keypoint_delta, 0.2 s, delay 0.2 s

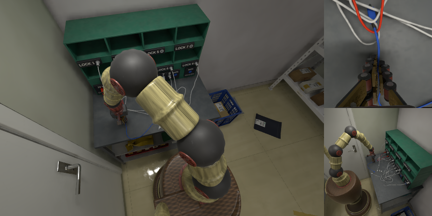R -246 868 400, -1 100 4, 97 0 26, 1. Base. Camera 1697, 0 87 50, 100 0 0

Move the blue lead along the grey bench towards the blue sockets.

R497501485504499501495499499 B500500500
